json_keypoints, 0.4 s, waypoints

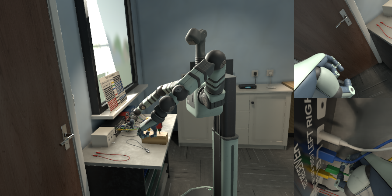R 571 -414 44, 78 62 -2, -14 15 -98, 0, tips 14 31 90, 19 45 91, 6 38 53, -8 36 47. L 477 381 306, -3 -17 -99, -99 16 0, 13, tips 14 -21 91, 14 -58 92, 6 -37 62, -8 -34 56. Base. Camera 590 1300 739, -13 -96 -25, -98 16 -8
{"right": {"points": [476.9, -488.8, 46.3, 572.0, -415.4, 54.1, 569.3, -412.5, 34.5], "thumb": [14.1, 31.0, 90.3], "index": [18.5, 44.5, 91.4], "middle": [5.6, 37.8, 52.8], "ring": [-8.3, 35.7, 46.9]}, "left": {"points": [480.8, 401.0, 424.6, 460.9, 383.7, 306.3, 493.9, 378.3, 306.3], "thumb": [14.2, -21.3, 90.6], "index": [14.1, -57.6, 91.6], "middle": [5.5, -37.0, 62.4], "ring": [-8.1, -33.9, 55.8]}, "base": [0.0, 0.0, 0.000]}

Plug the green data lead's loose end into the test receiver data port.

{"right": {"points": [484.4, -495.3, 46.1, 578.5, -420.5, 53.0, 575.4, -417.4, 33.5], "thumb": [15.6, 37.5, 87.3], "index": [17.7, 38.9, 87.8], "ring": [-8.2, 35.0, 47.4]}, "left": {"points": [480.7, 401.1, 424.6, 460.6, 383.8, 306.3, 494.2, 378.2, 306.3], "thumb": [14.2, -21.2, 90.6], "index": [14.0, -57.5, 91.6], "middle": [5.5, -36.4, 61.7], "ring": [-8.9, -33.9, 56.3]}, "base": [-0.1, -0.1, 0.000]}
